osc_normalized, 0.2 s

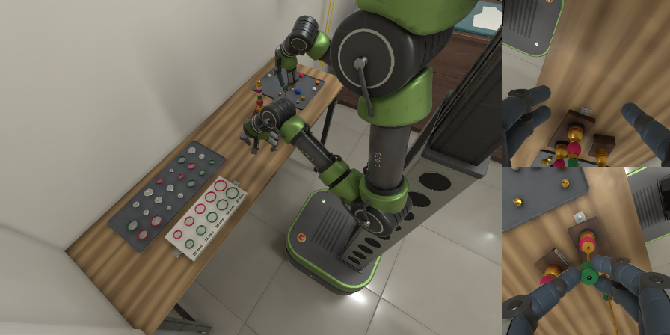R 429 -109 1001, 0 1 -100, -95 32 0, 11, tips 0 -14 146, 12 14 147, -12 15 147. L 376 145 936, 10 -25 -96, 93 37 0, 71, tips 0 45 145, 12 -43 146, -12 -43 147. Base. Camera 29 603 1629, 38 -42 -82, -82 -57 -8

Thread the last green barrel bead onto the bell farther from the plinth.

[0.001, -0.002, -0.183, 0.000, 0.000, 0.000, 1.00, 0.000, 0.000, 0.000, 0.000, 0.000, 0.000, 0.000, 0.000, 0.000, 0.000, 0.000, 0.000, 0.000, 0.000, 0.000, -0.14, 0.000, 0.000, 0.000, 0.000, 0.000, 0.000, 0.000, 0.000, 0.000, 0.000, 0.000, 0.000]
